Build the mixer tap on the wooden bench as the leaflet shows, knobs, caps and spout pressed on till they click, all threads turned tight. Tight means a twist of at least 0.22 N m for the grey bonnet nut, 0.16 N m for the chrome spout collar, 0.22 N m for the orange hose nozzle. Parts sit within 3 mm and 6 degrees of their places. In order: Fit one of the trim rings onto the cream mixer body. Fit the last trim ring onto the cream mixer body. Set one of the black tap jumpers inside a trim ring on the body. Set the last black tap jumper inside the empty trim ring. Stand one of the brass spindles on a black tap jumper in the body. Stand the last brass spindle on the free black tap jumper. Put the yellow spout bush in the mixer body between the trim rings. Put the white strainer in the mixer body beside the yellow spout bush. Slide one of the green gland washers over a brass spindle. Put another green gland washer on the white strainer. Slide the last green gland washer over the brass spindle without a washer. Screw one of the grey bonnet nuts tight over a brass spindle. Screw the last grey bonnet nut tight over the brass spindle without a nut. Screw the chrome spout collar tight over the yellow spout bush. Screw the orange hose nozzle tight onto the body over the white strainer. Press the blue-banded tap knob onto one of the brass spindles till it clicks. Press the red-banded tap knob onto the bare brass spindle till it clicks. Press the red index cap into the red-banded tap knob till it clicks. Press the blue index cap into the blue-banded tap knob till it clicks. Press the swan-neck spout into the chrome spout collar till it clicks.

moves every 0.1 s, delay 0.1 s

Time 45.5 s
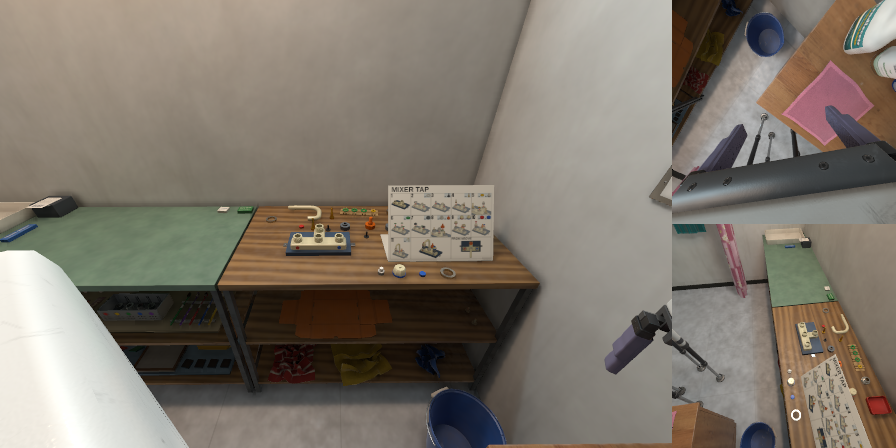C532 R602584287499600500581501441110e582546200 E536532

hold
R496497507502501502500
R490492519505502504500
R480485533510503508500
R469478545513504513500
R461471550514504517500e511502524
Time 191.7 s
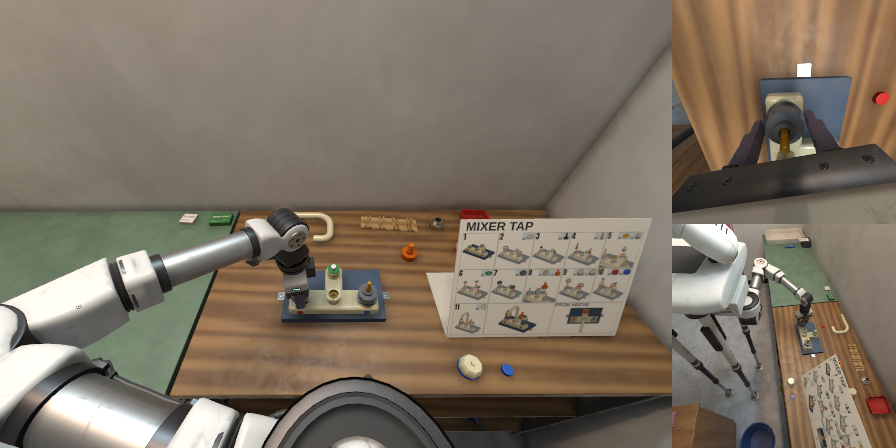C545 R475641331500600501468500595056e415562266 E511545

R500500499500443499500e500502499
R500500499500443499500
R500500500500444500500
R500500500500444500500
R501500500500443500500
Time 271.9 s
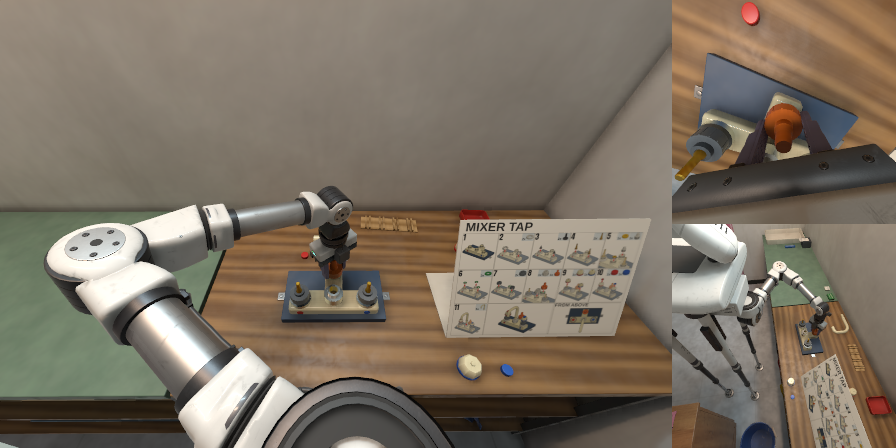C545 R496642350501600500590499543045e427564295 E511545

R498500502501534500500
R499500502501515500500
hold
hold
R499500499500503501510
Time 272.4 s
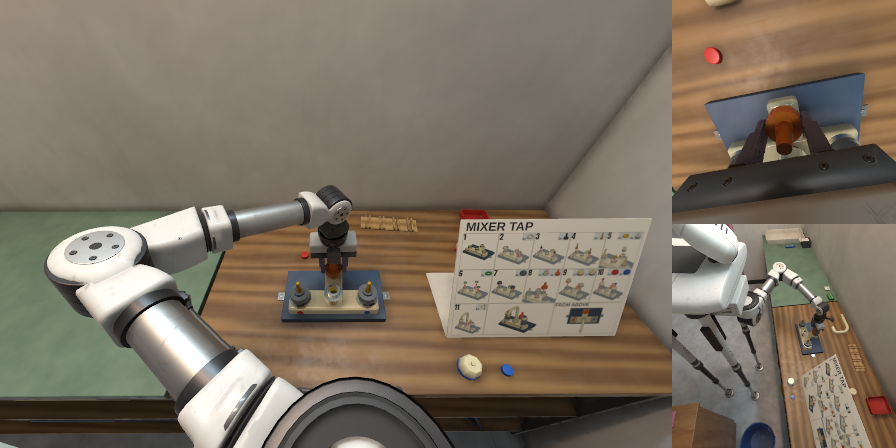C545 R496642350501600501600499506046e427564295 E511545

hold
hold
hold
R500500500
hold
hold
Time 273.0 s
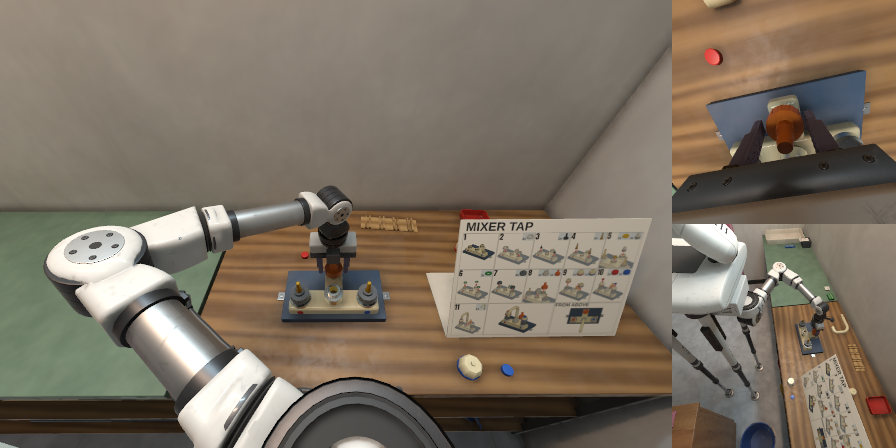C545 R496642350500600501600500503056e427564295 E511545

R500491500
R501481500500500500504
R504466497
R509457494
R522463484
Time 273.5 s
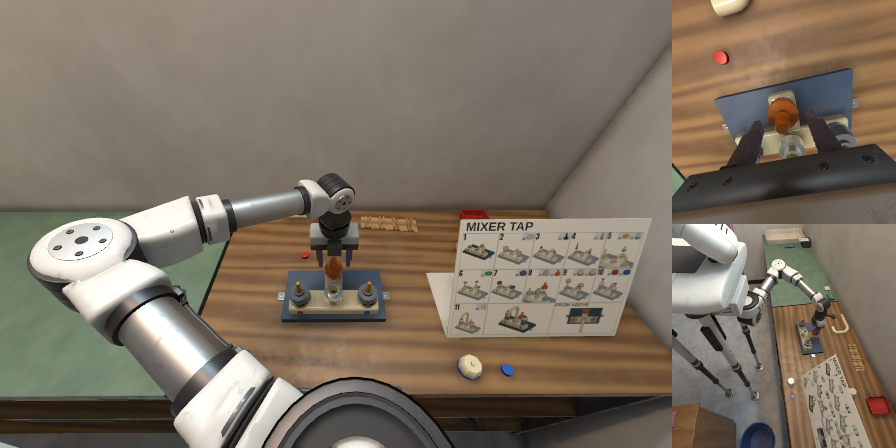C545 R498629349500600501600500503060e428557293 E511545

R536476474
R544487469
R546493467
R546498467
R546501467
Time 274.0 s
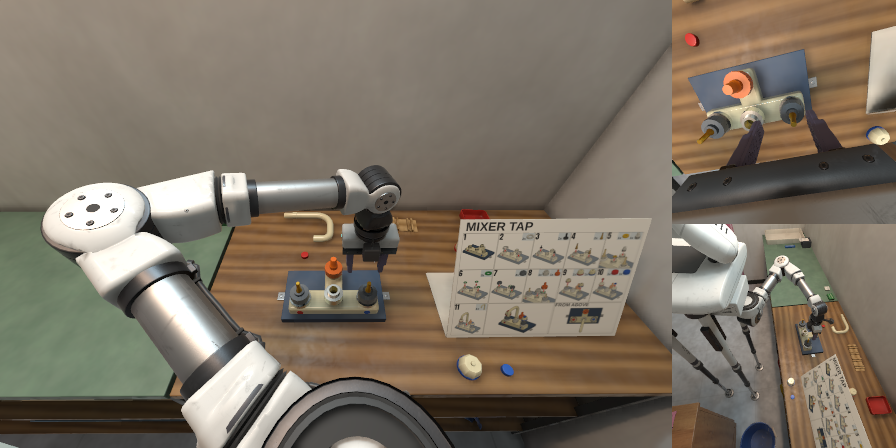C545 R520622333500600501600500503060e437550302 E511545

R546504467
R546507467
R545511467
R544514468
R544517469500501499500
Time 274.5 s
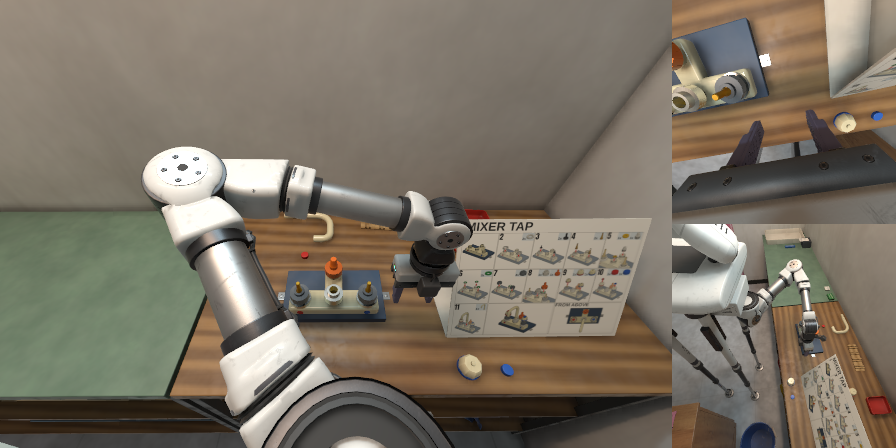C545 R544626316500600501600500503060e457549318 E511545

R544520469
R543522469
R541524470
R540525472
R537526474
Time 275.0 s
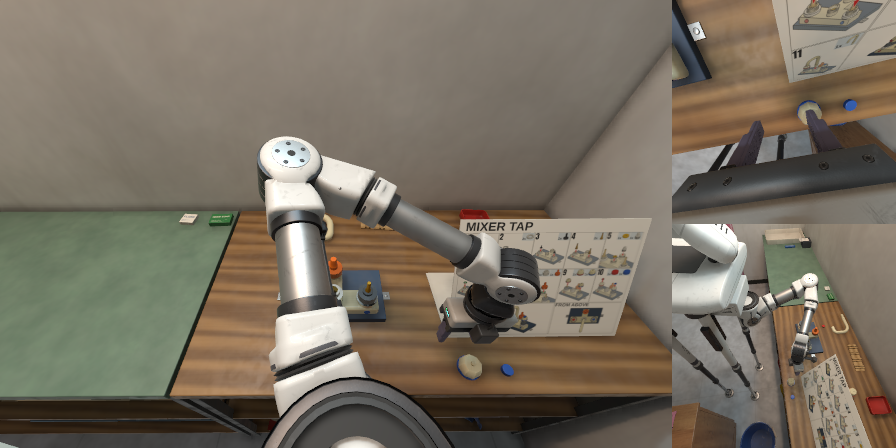C545 R567638300500600501600500502060e487554332 E511545

R524523483
R511519492
R503511498
hold
hold
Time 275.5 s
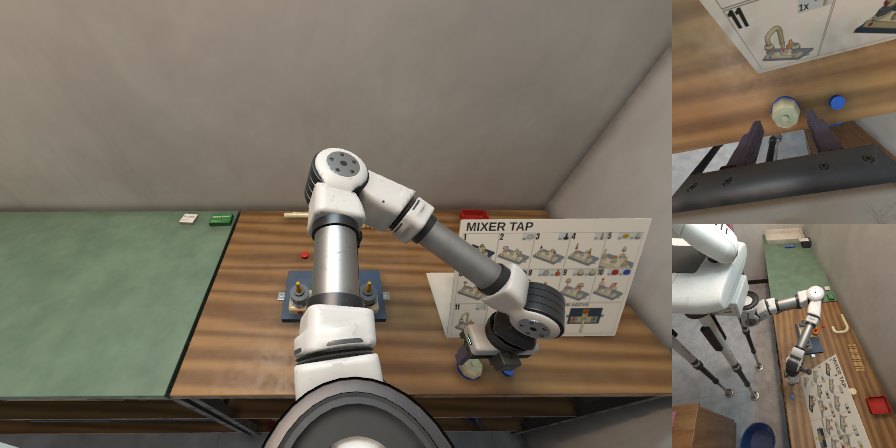C545 R574647295501600501600499502060e498559334 E511545

hold
R501505498
R502512497
R501520498
R500523500
R500520500
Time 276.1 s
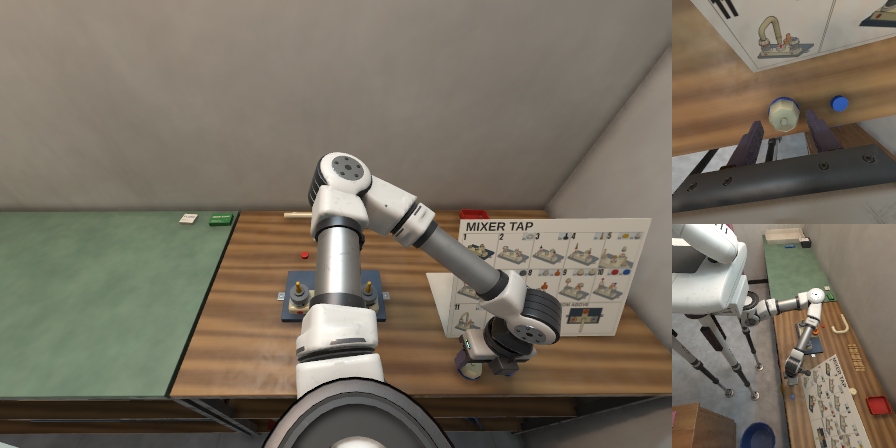C545 R574653295501600501600499502060e500563335 E511545

R500514500
R500507500
hold
hold
R500500500500501500460
R500500500500501500460
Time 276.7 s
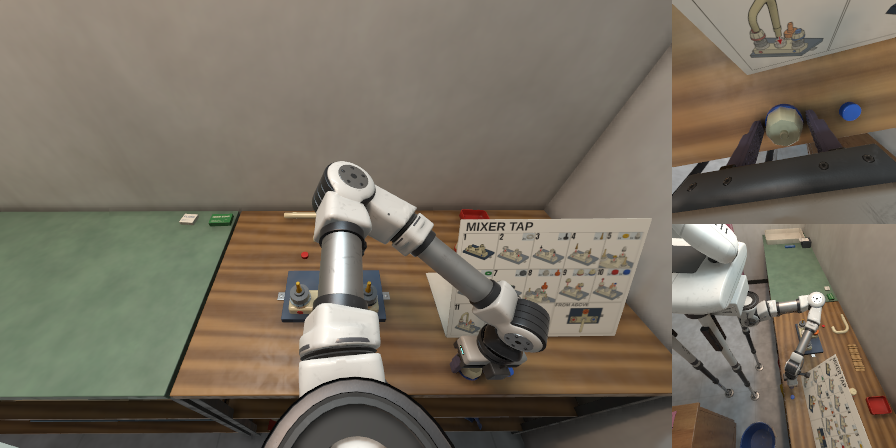C545 R574658295501600501600499502060e501566335 E511545

R500500500500500500460
hold
R500500500500500500460
R500500500500500500490
R500500500500500500490
R500500500500500500490
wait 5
R500493500
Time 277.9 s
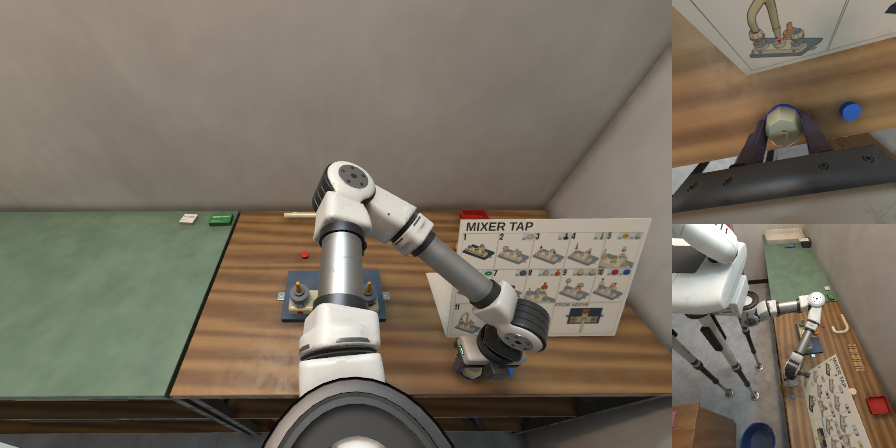C545 R574658295501600501600499502045e501566335 E511545

R498485501
R489477507
R479471514
R470470520
R465473523
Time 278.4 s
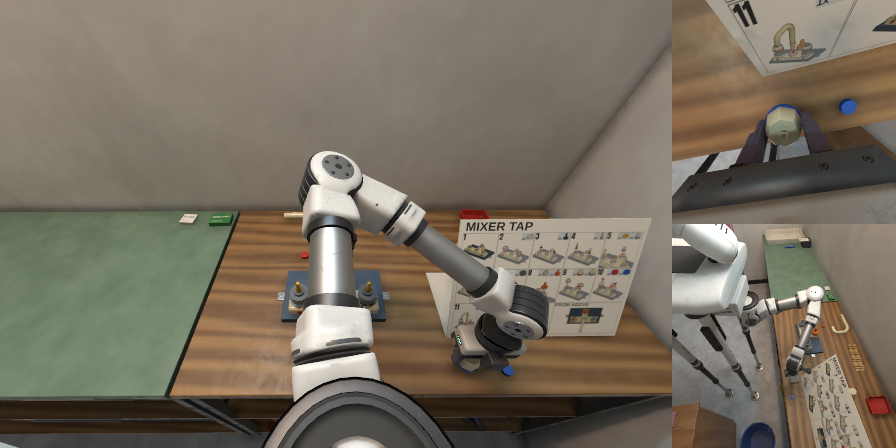C545 R568647298501600501600499502045e488557332 E511545

R463474524500499501500
R463474524
R463475525
R463476525
R462477525e452497472
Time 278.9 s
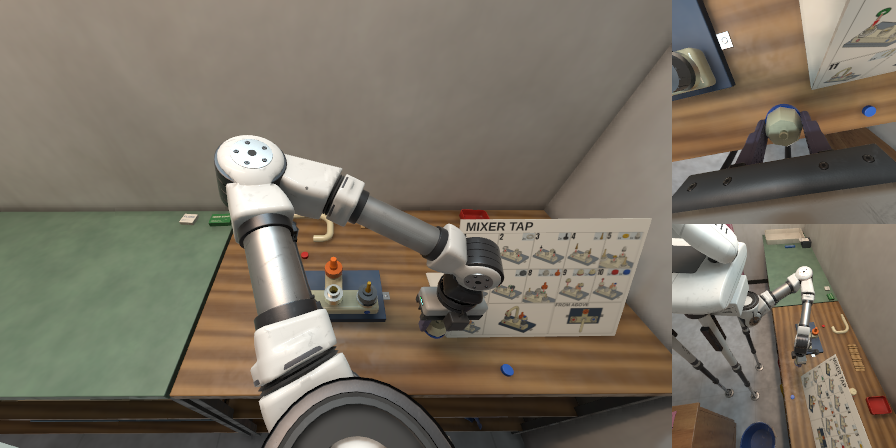C545 R548633312501600501600499502045e460547320 E511545

R462478525500499500500e451513473
R462480526e456516473
R461483527
R461487527
R464492525
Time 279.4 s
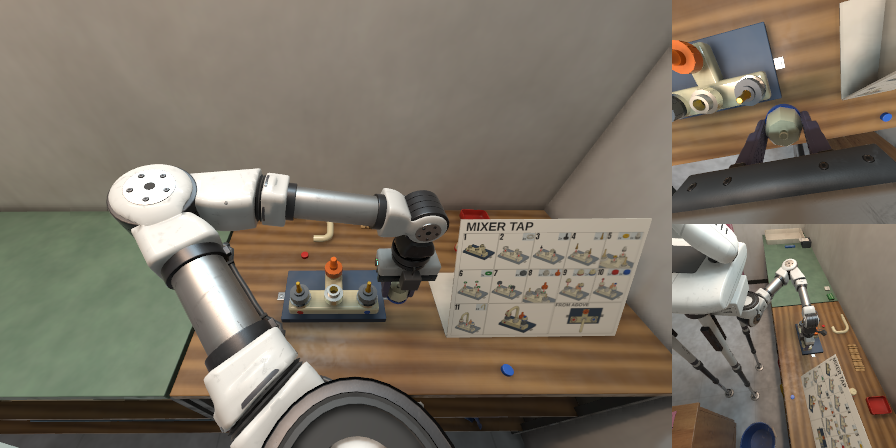C545 R530623324501600501600499503045e442552308 E511545

R474500518
R485505510
R494505504
hold
hold
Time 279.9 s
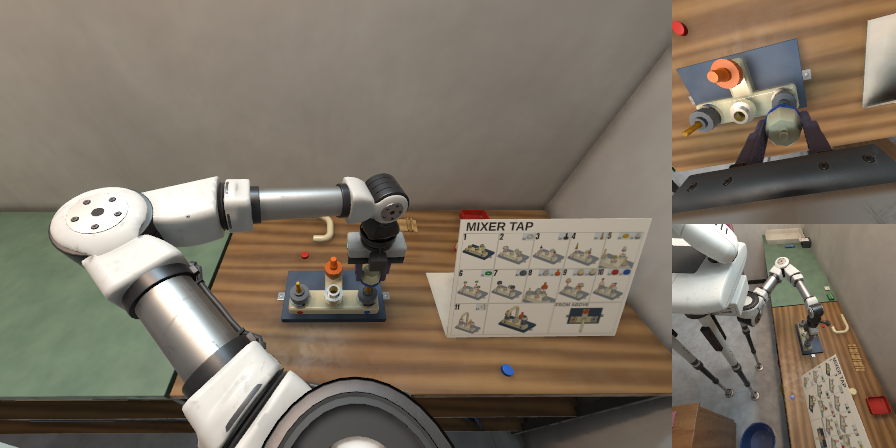C545 R517623332500600501600499503045e434553300 E511545

hold
R501505499499499500500
R501510499
R501513500
R500514500
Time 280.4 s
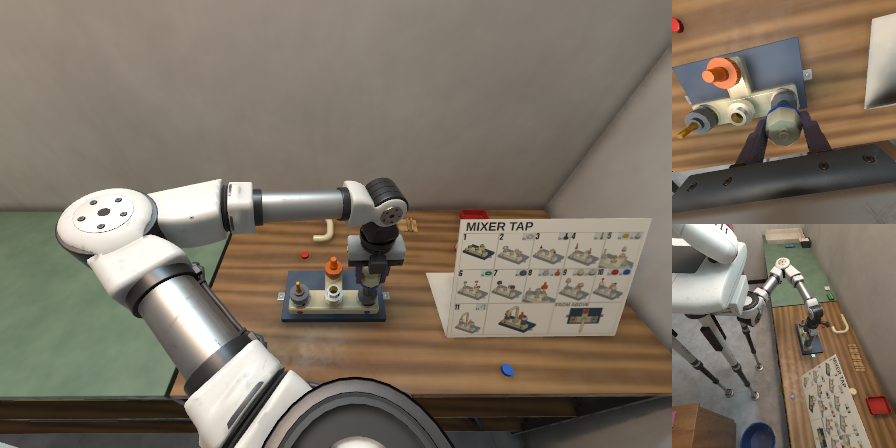C545 R518626331500600500600500504045e434555301 E511545

R500514500
R500514500
R500512500
R500511500
R500511500
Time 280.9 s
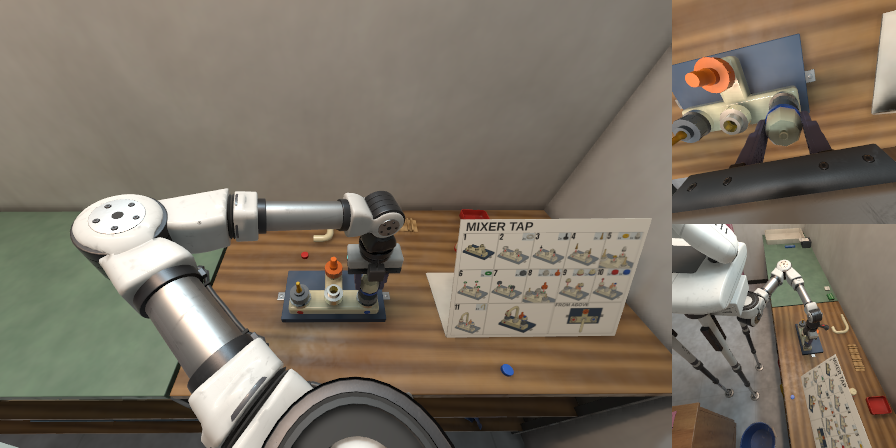C544 R518632332500600501600499504045e434558302 E511545

R500514500
R500515500
hold
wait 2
R500509500
R500505500
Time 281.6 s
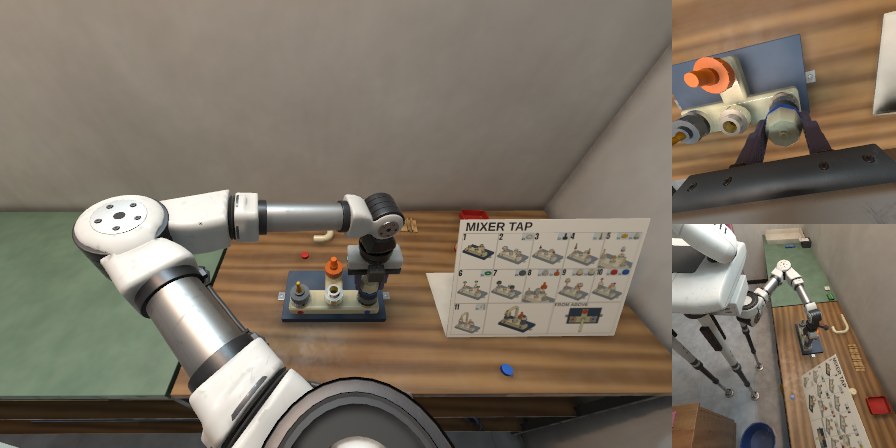C544 R518632332500600501600499504045e434558303 E511545

R500501500
R501498500
R501497500
hold
hold
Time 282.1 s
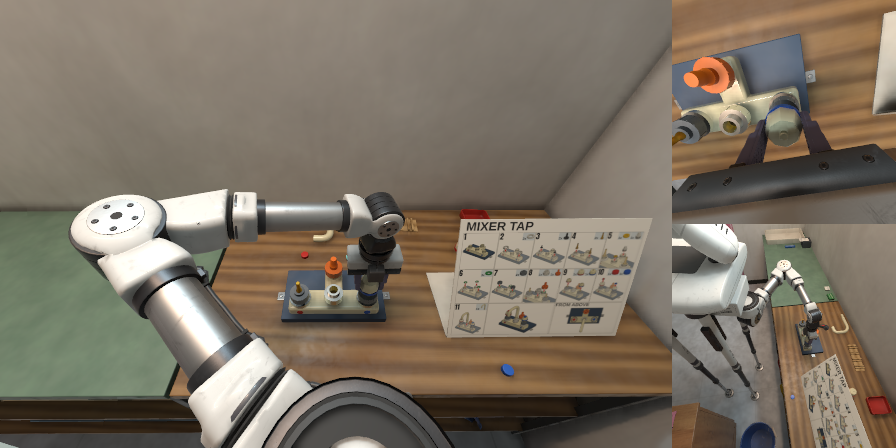C545 R518632331501600501600499504045e434558302 E511545

R500497500499500500510
hold
hold
hold
hold
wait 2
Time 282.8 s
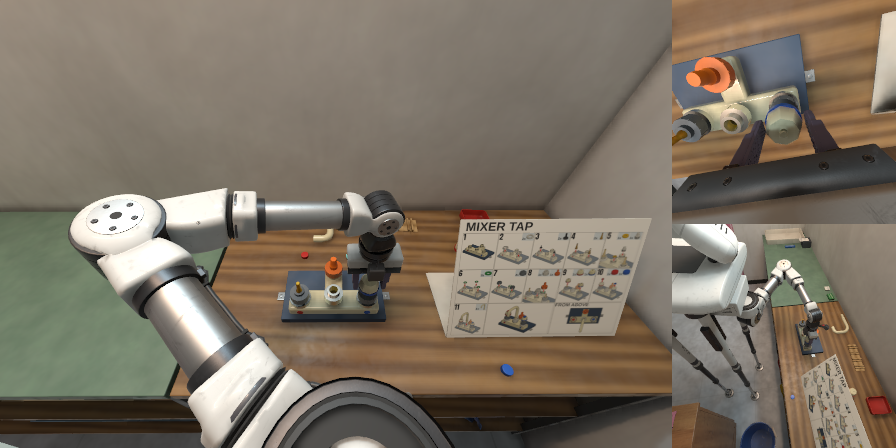C545 R518631332501600500600499504055e434557302 E511545

hold
R500492500
R501482501500500500505
R506471505500498500500
R513465511500495500500
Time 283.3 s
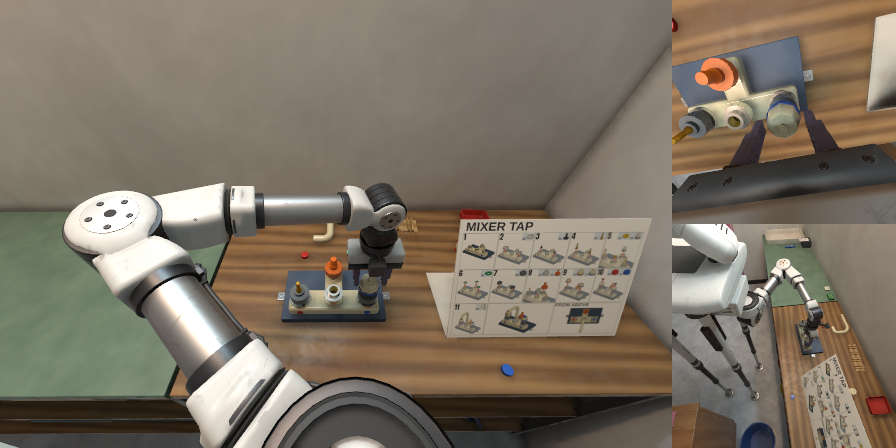C545 R519624332501600500600499505060e435554302 E511545

R525472522499490500500
R535484531497485500500
R541491536497483500500
R542492536498483499500
R542491536498484499500
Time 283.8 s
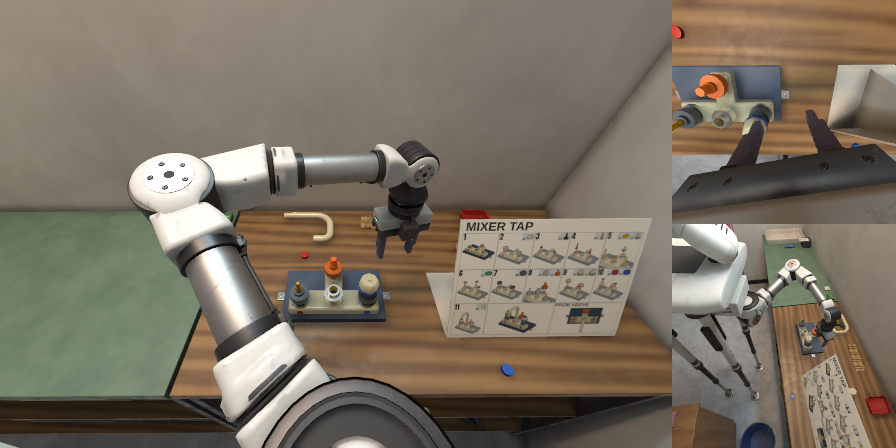C545 R536614348502600496595500530060e453550316 E511545

R542492536498484499500
R543495536498483499500
R544498535498482498500
R544502533498482498500
R544507531499482498500
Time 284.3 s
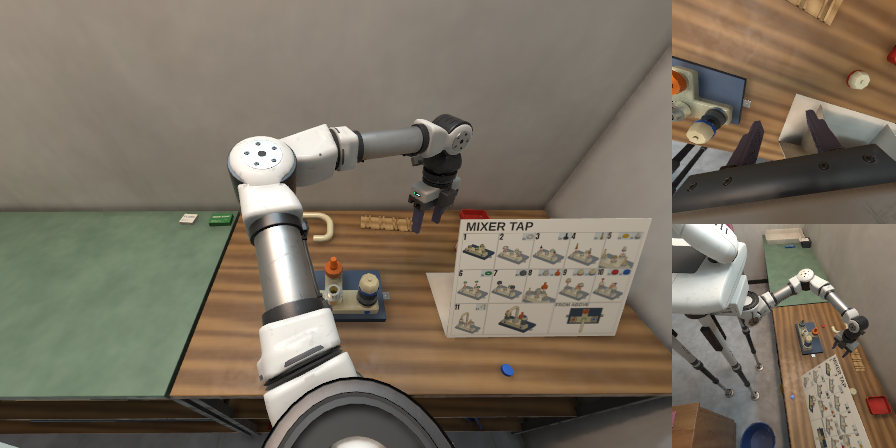C545 R559612367506599492581500558060e477552329 E511545

R545514528499482497500
R545519525499483497500
R544525521499486498500
R543530518500488498500
R542535514500489498500
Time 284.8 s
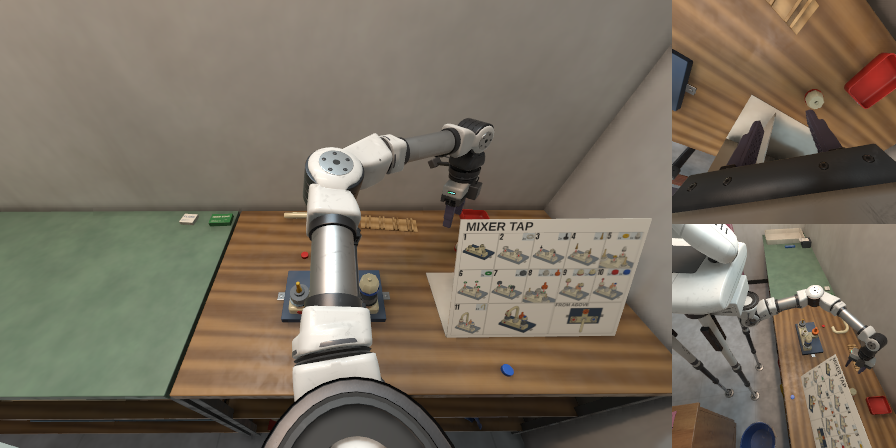C545 R583623379512599491562500579060e501561334 E511545

R539539510500490498500
R536541507500491498500
R531541505500492499500
R520534502501494499500
R508524501
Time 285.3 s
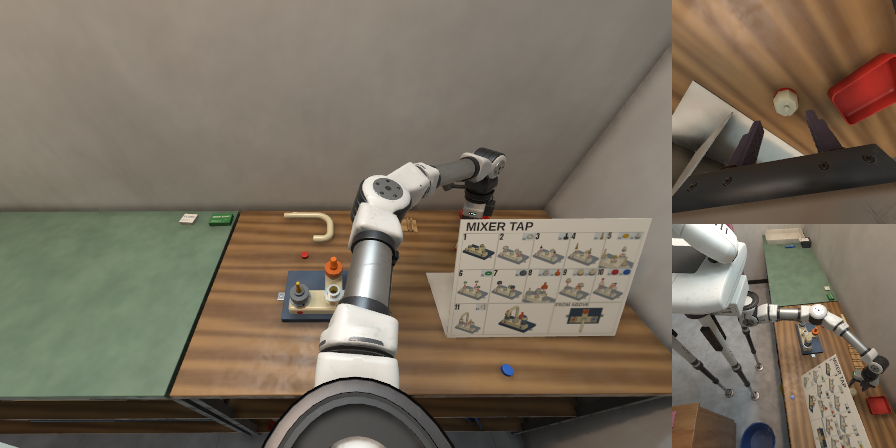C545 R600642382515599492549500587060e519574334 E511545

R501512501
hold
R500501500
hold
R500502500
R500507500
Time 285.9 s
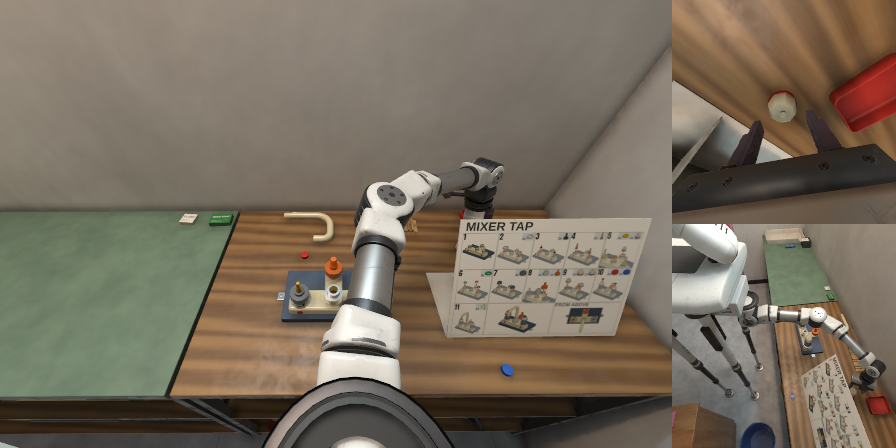C545 R600646383516598493548499588060e520575334 E511545

R501514499
R501521499
R500525500
R500522500
R500515499
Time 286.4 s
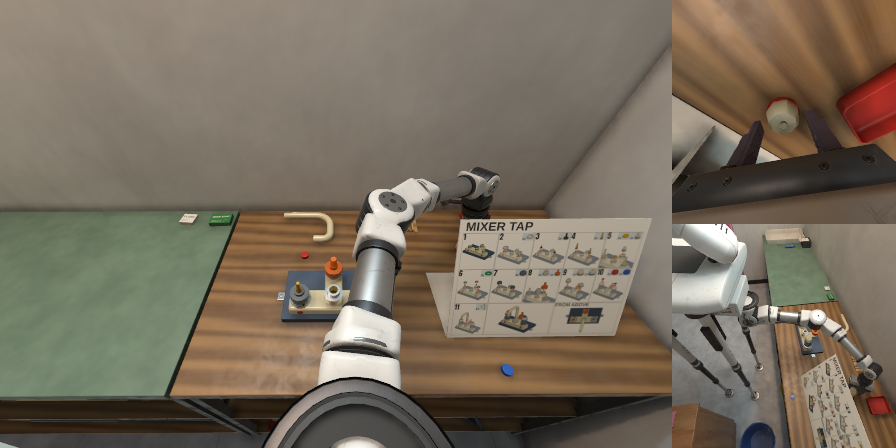C545 R600655382516598493548499588060e521581334 E511545

R500507500
hold
hold
R500500500500500500460
R500500500500500500460
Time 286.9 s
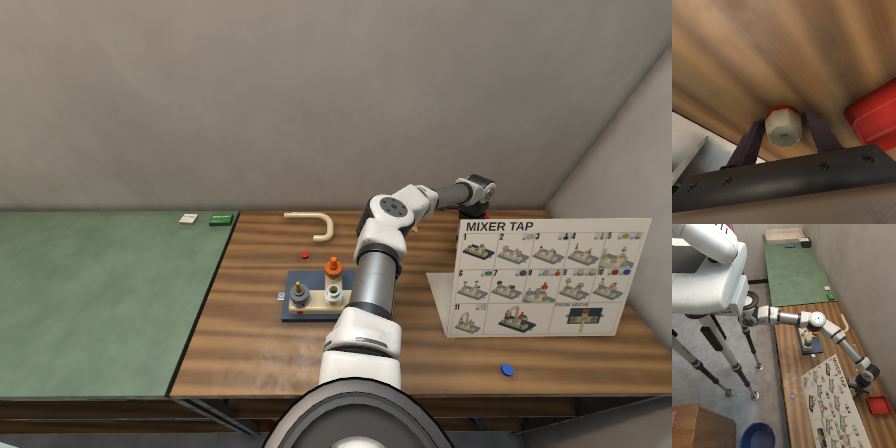C545 R600658382516599493548499588060e521582334 E511545

R500500500500500500460
R500500500500500500460
R500500500500500500490
R500500500500500500490
R500500500500500500490
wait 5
R500491500
R497482500500501500500
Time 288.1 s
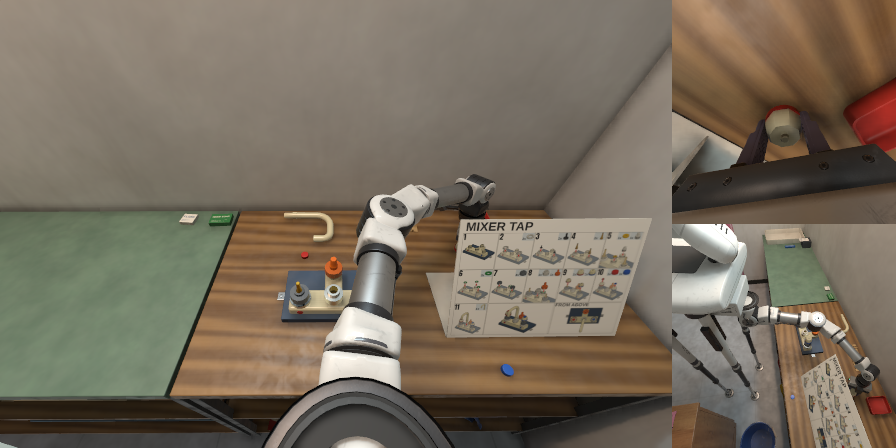C545 R600658382515599493548499588043e521581334 E511545

R481476499499505500500
R464474498499510500500
R453475499499513500500e455480505
R449476499500514500500
R447478498500514501500
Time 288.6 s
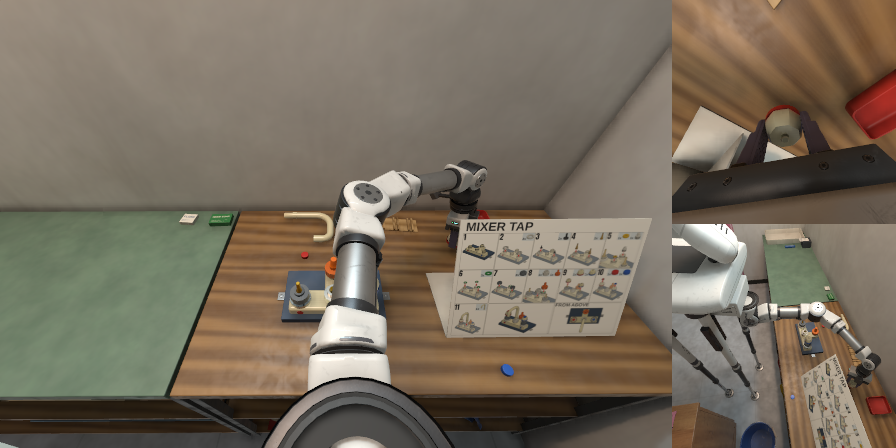C545 R588647382515598491559499581043e508575335 E511545

R447478498499515501500
R447478498499515501500
R447479497499515500500
R447479495499515500500
R446480493499515501500
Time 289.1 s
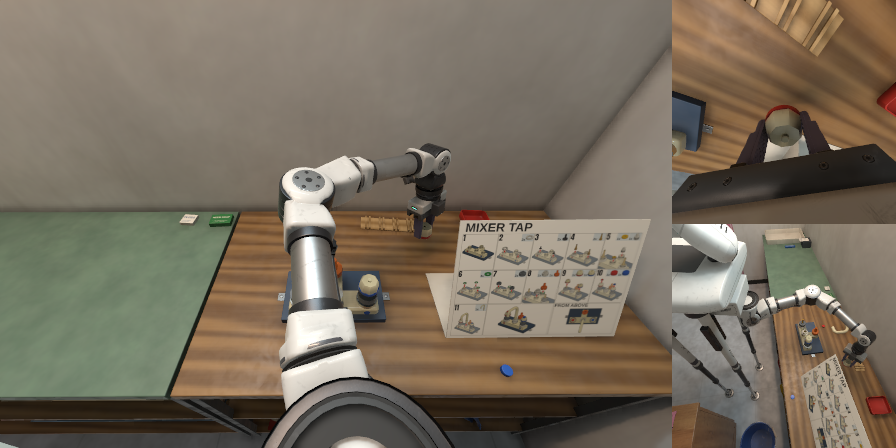C545 R557634380511599487580499560043e478566332 E511545

R447482490499515501500
R447484486500515500500
R448486482500516500500
R448488479499516500500
R450490476499516501500
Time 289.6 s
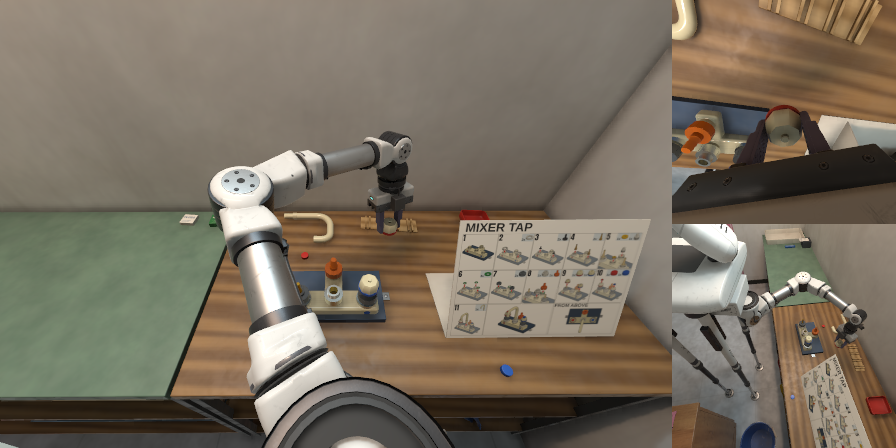C545 R529625373507599485594499535043e456561321 E511545

R451492473499517501500
R452494470499517500500
R454496467499516500500e463493464
R455498464500516500500
R457499463500516500500
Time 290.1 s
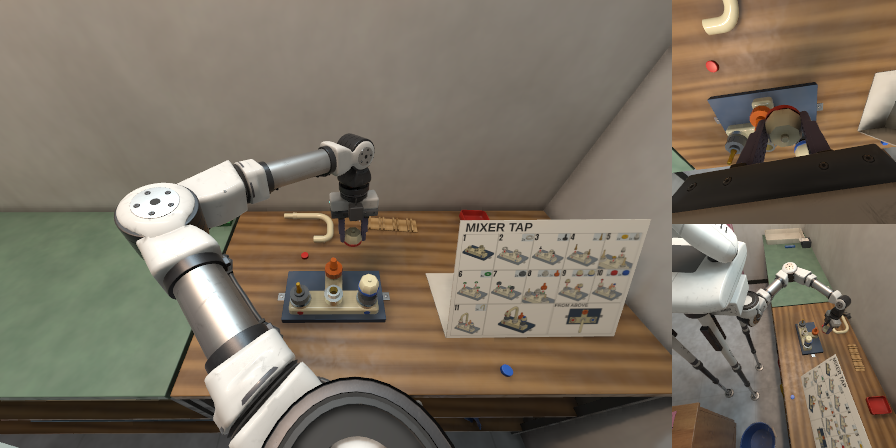C545 R504621357502599484600499505043e435557303 E511545

R458499463499516500500
R458500462499515500500
R458501463499515500500
R461501466500514500500
R472504475500510500500
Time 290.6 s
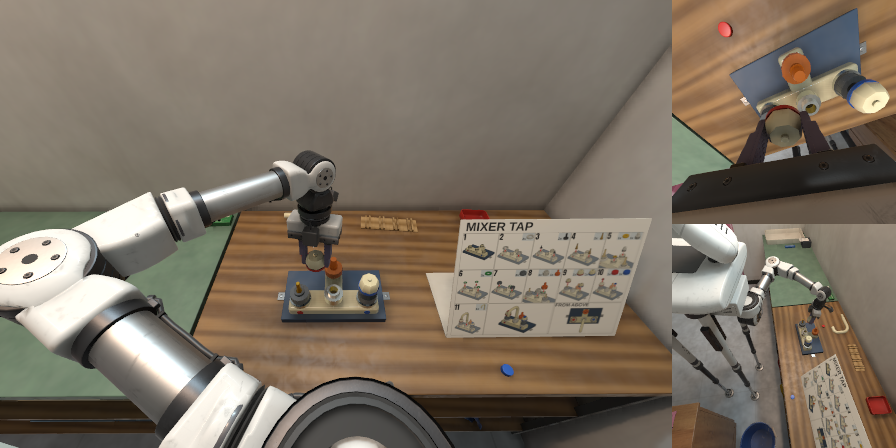C545 R481621337497599484597499477043e420558279 E511545

R484507485499506501500
R493505494499503501500
hold
R500500500
hold
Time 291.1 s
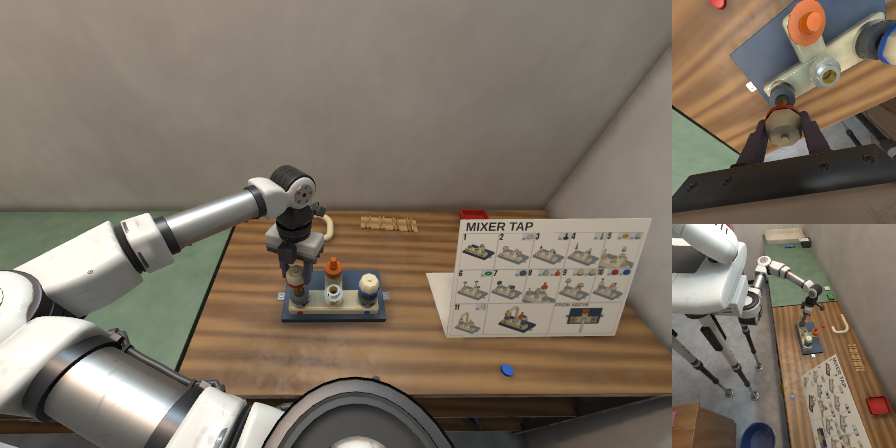C545 R475623331495599484595499469043e418558274 E511545

R500501500
R500505500
R499509500
R500512500
R500513500
R500514500
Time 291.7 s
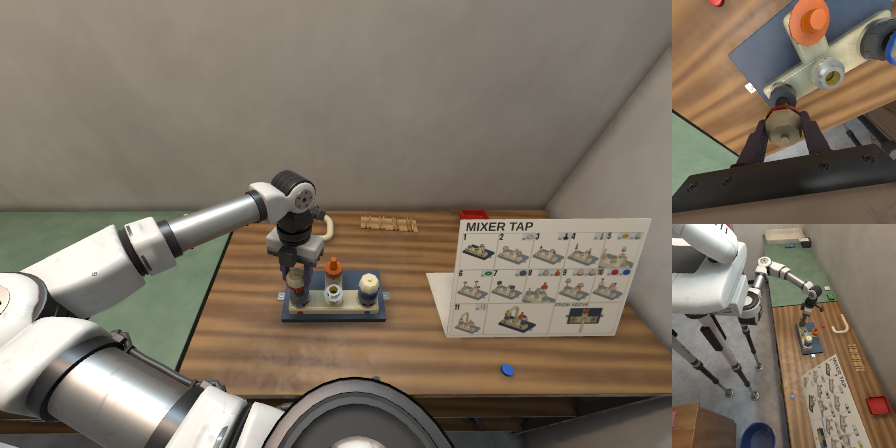C545 R475627331495599484595499469043e418561274 E511545

R500514500
R500512500
R500510499
R500511499
R500514499500500500500
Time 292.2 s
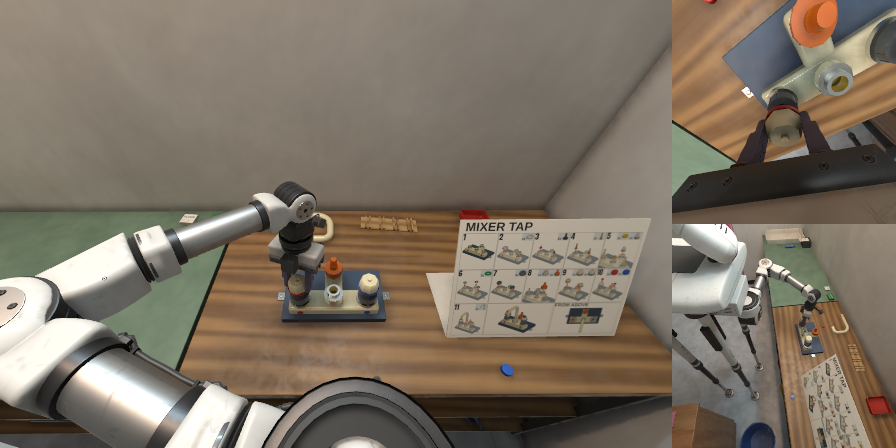C544 R475632331495599485595500469043e418563275 E511545

hold
R500514499
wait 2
R500510499
R500506500
R500501500
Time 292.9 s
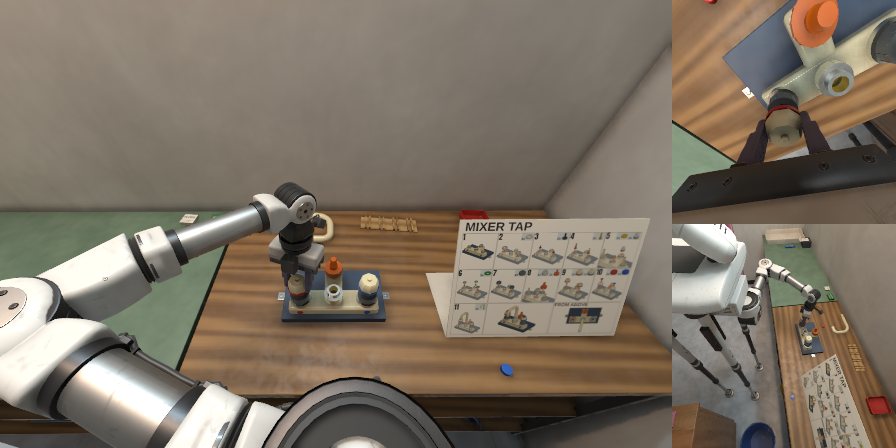C544 R475632331495599485595500469043e418563275 E511545

R500498500
R500497500
hold
hold
R500497500500500500512
hold
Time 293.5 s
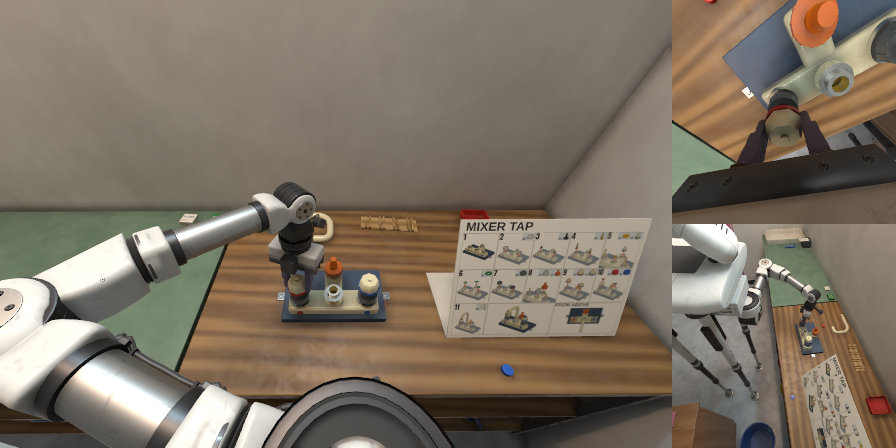C545 R475632331495599485595500469043e417563274 E511545

hold
hold
hold
hold
hold
R500494500
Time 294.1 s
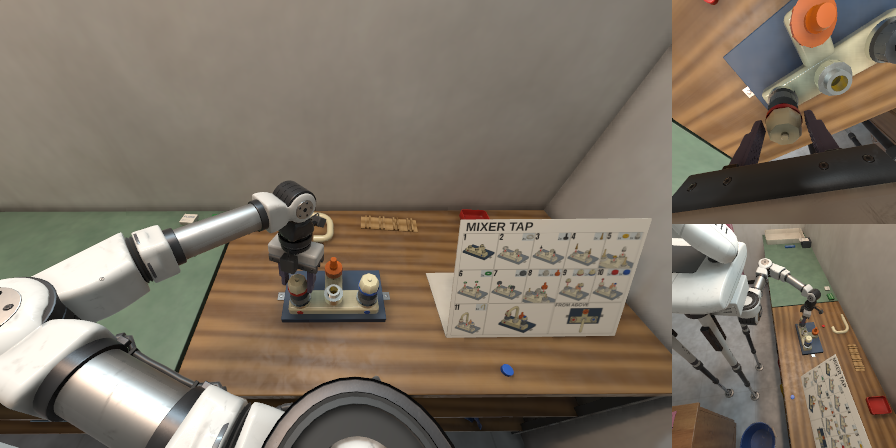C545 R475631331495599485595500469055e418562274 E511545

R500485501500500500483
R500473505500499500500
R500467512501498500500
R499482526502496499500
R498503539503493499500
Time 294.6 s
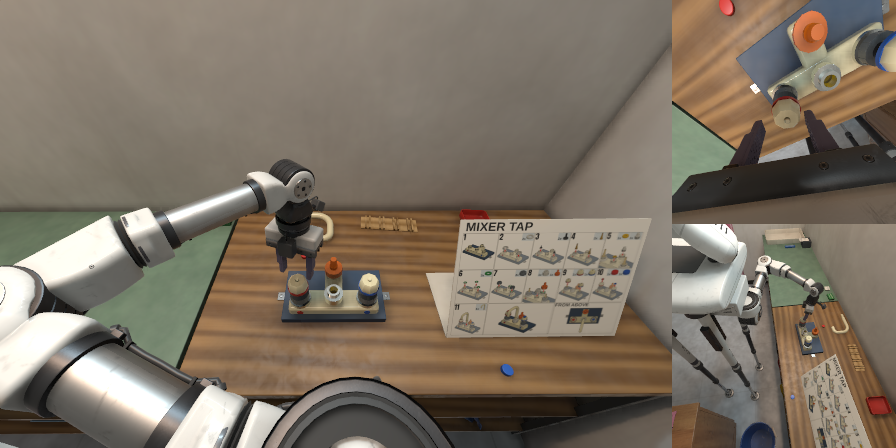C544 R475620337496599486596500472044e419557276 E511545

R498521544504492499500
R499529543505492499500
R499533540505491499500
R498535540505490499500
R498536539506490500500
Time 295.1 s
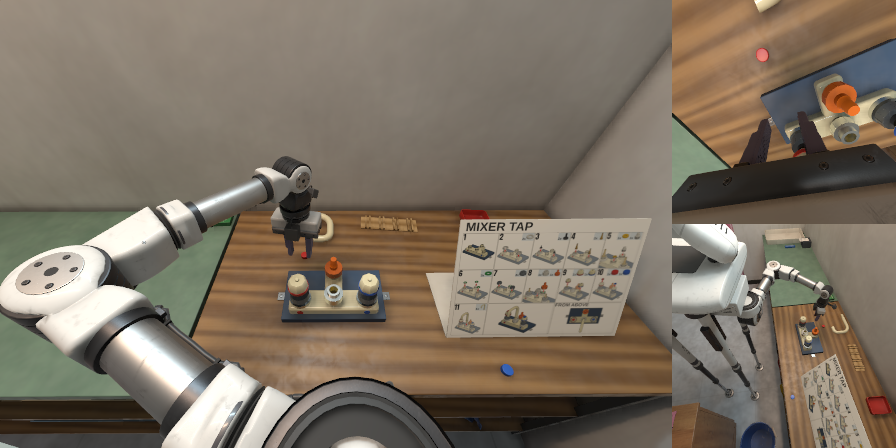C545 R473634359500600493599499488038e423567289 E511545

R498536538506491500500
R498535536505492500500
R498534532504493500500
R499528520503495500500
R500520508
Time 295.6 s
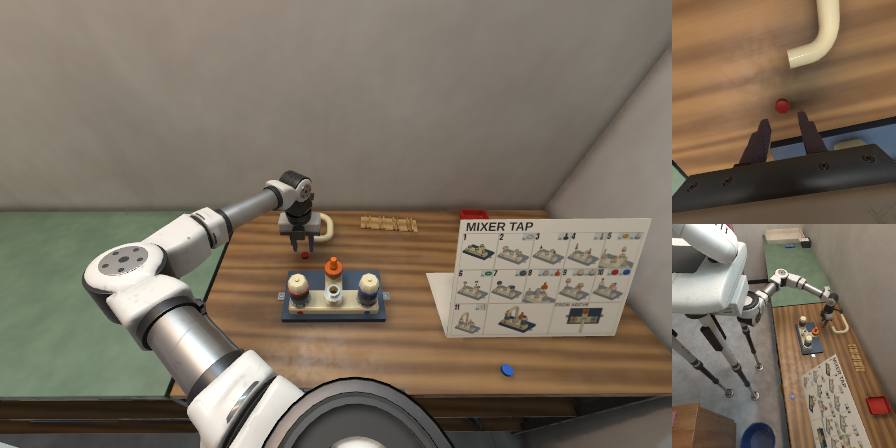C545 R472651375501600500600499502038e429577298 E511545

R500511502
hold
hold
hold
R500504498
R500508498
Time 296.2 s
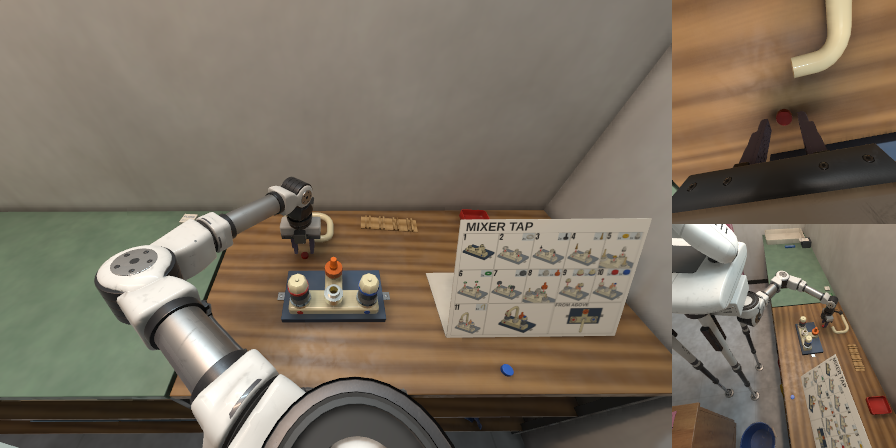C545 R472654376501600501600499502038e429578299 E511545

R500511498
R500510499
R500506500
hold
hold
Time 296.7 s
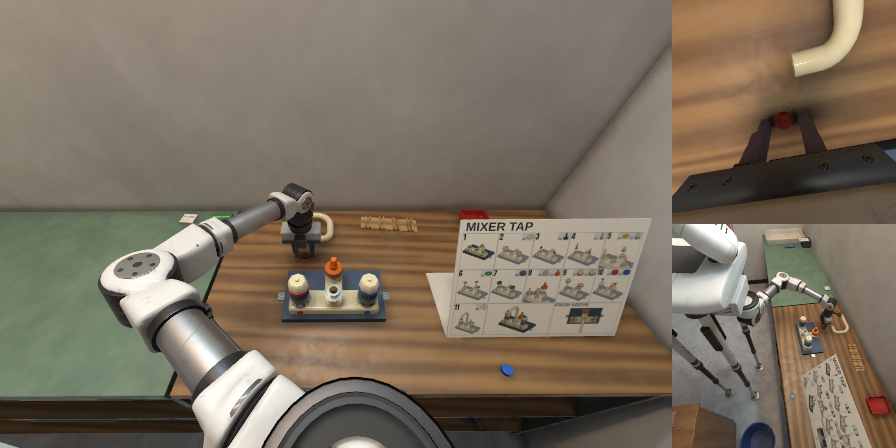C545 R472658375501600501600499502038e429580298 E511545

R500500500500500500462
hold
hold
hold
hold
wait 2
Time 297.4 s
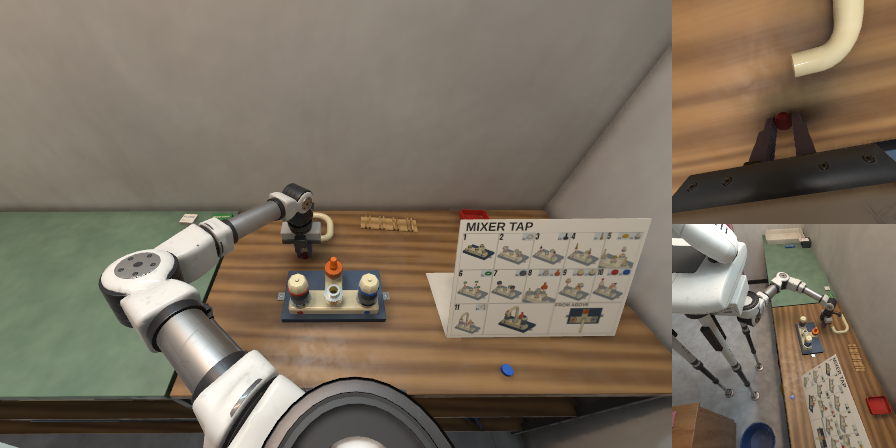C545 R472658375501600500600499502022e429580298 E511545

hold
R500492500
R500483498
R500472488
R501464476
R501460467
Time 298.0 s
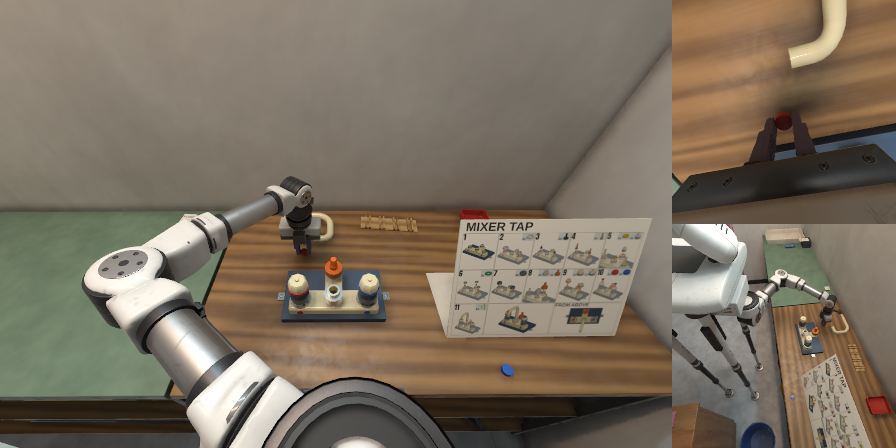C545 R472648370501600501600499502022e426574294 E511545

R502461463
R502462461
R502463460
R502464459
R502465458
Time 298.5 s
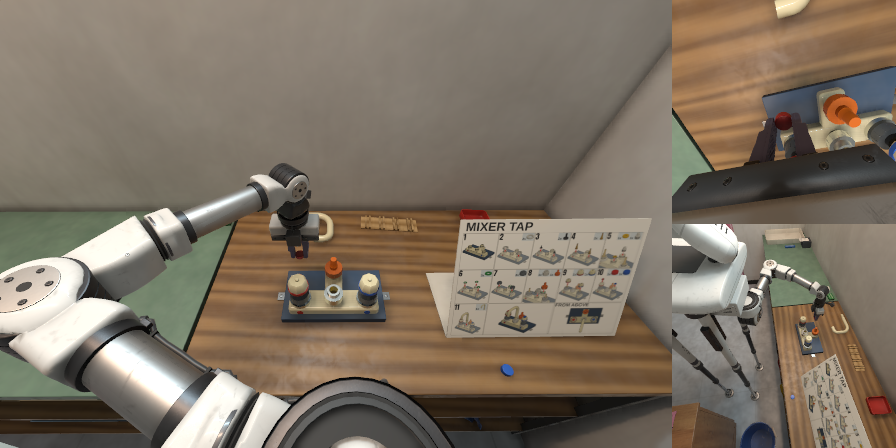C545 R474627350500600501600499502022e419561278 E511545

R502470456
R502478457
R502492467
R501503479
R501505491
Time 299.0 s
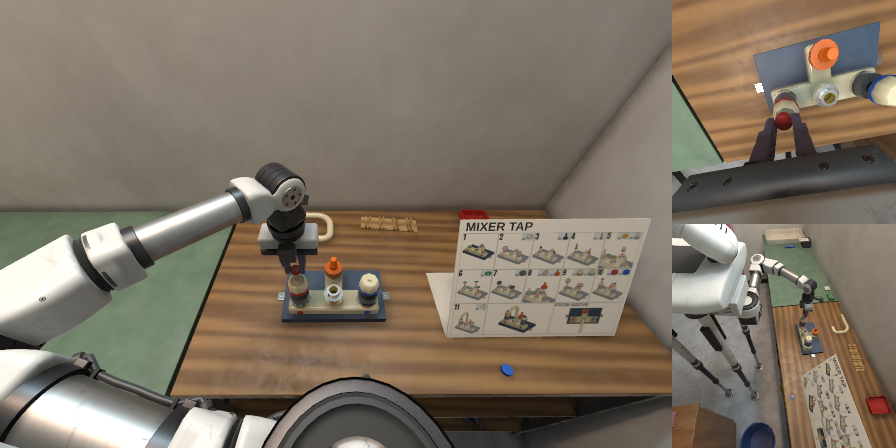C545 R475619331500600501600500502022e416556263 E511545

hold
R500500500
hold
R500501500
R500505500
R500508500
R500511500
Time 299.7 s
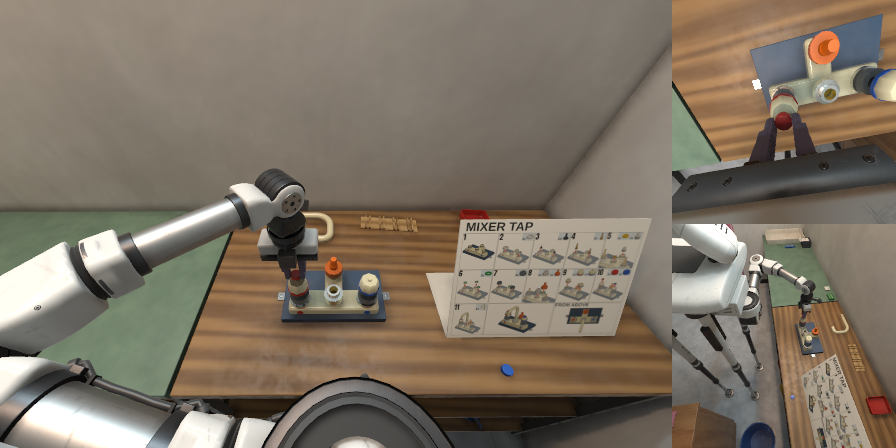C545 R475621331501600501600499502022e415557263 E511545

R501512500
R501511500
R500509500
R500513500
R500515500
